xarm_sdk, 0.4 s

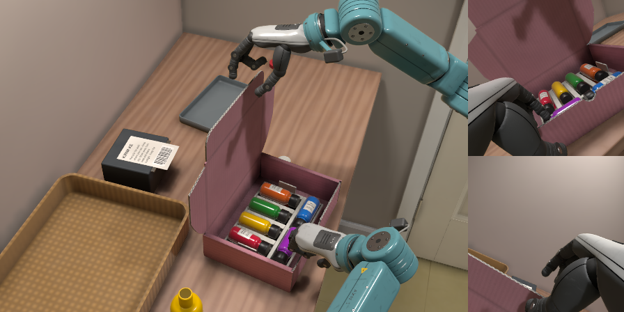R 785 -12 325, 28 37 -89, 93 11 34, 24, tips 15 20 125, 15 74 125, 6 43 74. L 584 72 62, 23 -21 -95, -97 -12 -21, 25, tips 15 -19 124, 16 -74 125, 6 -44 74. Base. Camera 332 709 960, 40 -60 -69, -83 -56 1
right.set_servo_cartesian([784.9, -11.8, 324.8, 158.9, -18.1, 103.8])
right.set_gripper_position(214)
right.move_thumb(14.9, 19.6, 124.5)
right.move_index(15.5, 74.1, 125.1)
right.move_middle(6.3, 43.4, 74.4)
left.set_servo_cartesian([584.0, 72.3, 62.3, -167.3, -13.5, -86.1])
left.set_gripper_position(218)
left.move_thumb(15.4, -19.2, 124.5)
left.move_index(15.5, -74.0, 125.1)
left.move_middle(5.9, -43.7, 73.9)
base.move(0.0, 0.0, 0.0)

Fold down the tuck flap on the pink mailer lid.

right.set_servo_cartesian([786.0, -9.8, 308.3, 159.0, -18.2, 103.8])
right.set_gripper_position(111)
right.move_thumb(15.0, 28.4, 124.5)
right.move_index(14.8, 66.7, 125.2)
right.move_middle(6.3, 43.5, 74.7)
left.set_servo_cartesian([577.5, 72.9, 57.4, -167.3, -13.5, -85.7])
left.move_thumb(15.6, -19.2, 124.4)
left.move_index(15.0, -74.1, 125.1)
left.move_middle(5.5, -44.2, 74.1)
base.move(-0.1, 0.1, 0.0)
